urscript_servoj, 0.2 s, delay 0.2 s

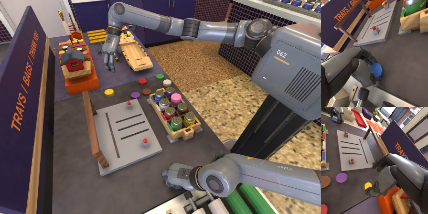R joints 57 64 -21 50 92 -86 -52, 654 -501 190, 0 1 -100, 72 70 1, 69, tips 17 4 124, 27 89 125, 6 89 124, -13 40 67. L joints 87 56 -108 103 68 -21 33, 606 70 16, 0 0 -100, -67 74 0, 44, tips 17 -14 123, 26 -75 125, 6 -74 124, -13 -40 66. Torso joints 644. Base. Camera 751 222 620, -30 -62 -73, -91 43 1
servoj([0.9888, 1.1122, -0.3684, 0.8704, 1.6011, -1.4980, -0.9091]) # right
rq_move(73) # right
set_thumb([0.017, 0.004, 0.124]) # right
set_index([0.027, 0.089, 0.125]) # right
set_middle([0.006, 0.089, 0.124]) # right
set_ring([-0.013, 0.040, 0.067]) # right
servoj([1.5207, 0.9860, -1.8933, 1.8010, 1.1859, -0.3591, 0.5779]) # left
rq_move(138) # left
set_thumb([0.017, -0.014, 0.123]) # left
set_index([0.026, -0.075, 0.125]) # left
set_middle([0.006, -0.074, 0.124]) # left
set_ring([-0.013, -0.040, 0.066]) # left
set_torso([0.644])
set_base([0.000, 0.000, 0.0000])

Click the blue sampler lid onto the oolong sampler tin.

servoj([0.9877, 1.1112, -0.3683, 0.8679, 1.6013, -1.4967, -0.9119]) # right
servoj([1.6041, 0.9871, -1.8880, 1.8592, 1.2110, -0.4106, 0.6300]) # left
rq_move(184) # left
set_thumb([0.022, -0.061, 0.107]) # left
set_index([0.024, -0.050, 0.118]) # left
set_middle([0.006, -0.052, 0.115]) # left
set_ring([-0.013, -0.040, 0.061]) # left
set_torso([0.645])
set_base([0.000, 0.000, 0.0002])
